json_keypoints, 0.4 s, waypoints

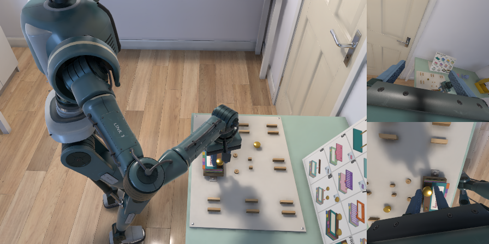R 395 -362 62, 1 1 -100, -100 5 -1, 31. L 436 99 562, 72 -60 -36, -54 -80 26, 110. Base. Camera 105 -922 915, 19 66 -73, 95 -30 -1
{"right": {"points": [394.1, -363.4, 182.3, 420.3, -362.8, 62.5, 369.3, -360.3, 62.2]}, "left": {"points": [349.9, 171.0, 604.6, 401.0, 47.1, 579.1, 470.9, 151.1, 544.7]}, "base": [0.0, 0.0, 0.000]}

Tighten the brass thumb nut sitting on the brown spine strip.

{"right": {"points": [395.2, -363.1, 182.4, 414.0, -343.9, 62.7, 377.6, -379.8, 62.2]}, "base": [-0.1, 0.1, 0.000]}
